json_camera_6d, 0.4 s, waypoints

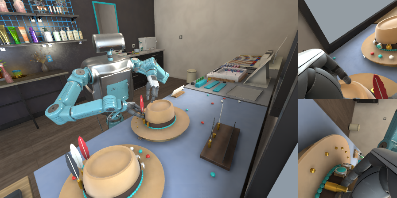R -38 96 808, 80 57 20, 10 -46 88, 5, tips 15 32 124, 16 58 126, 7 45 63. L 6 1 761, -19 96 21, -48 -28 83, 18, tips 15 -23 124, 15 -70 125, 6 -43 74. Base. Camera 1320, -6 -90 -44
{"right": {"position": [-0.038, 0.096, 0.808], "rotation": [-0.594, 0.682, 0.427, 0.103, -0.462, 0.881], "gripper": 0.005, "thumb": [0.015, 0.032, 0.124], "index": [0.016, 0.058, 0.126], "middle": [0.007, 0.045, 0.063]}, "left": {"position": [0.006, 0.001, 0.761], "rotation": [-0.857, -0.060, -0.511, -0.478, -0.275, 0.834], "gripper": 0.018, "thumb": [0.015, -0.023, 0.124], "index": [0.015, -0.070, 0.125], "middle": [0.006, -0.043, 0.074]}, "base": [0.000, 0.000, 0.000]}

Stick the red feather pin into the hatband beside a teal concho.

{"right": {"position": [-0.038, 0.096, 0.808], "rotation": [-0.594, 0.682, 0.427, 0.103, -0.462, 0.881], "gripper": 0.010, "thumb": [0.015, 0.029, 0.124], "index": [0.015, 0.064, 0.126], "middle": [0.007, 0.044, 0.068]}, "left": {"position": [0.006, 0.001, 0.761], "rotation": [-0.857, -0.060, -0.511, -0.478, -0.275, 0.834], "gripper": 0.019, "thumb": [0.015, -0.023, 0.124], "index": [0.015, -0.070, 0.125], "middle": [0.006, -0.043, 0.074]}, "base": [0.000, 0.000, 0.000]}
